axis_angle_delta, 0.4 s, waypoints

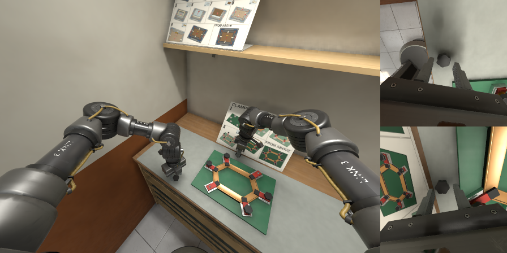R 658 -243 53, 0 0 -100, -91 42 0, 43. L 469 120 54, 0 0 -100, 69 -72 0, 44. Base. Camera 134 9 689, 76 8 -65, 10 -99 0

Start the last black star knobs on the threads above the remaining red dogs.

right position: 0.2 -0.1 -1.4; rotation: 0.00 0.00 1.00 17.3
left position: 0.1 0.1 -1.4
base: 0.0 0.0 0.0
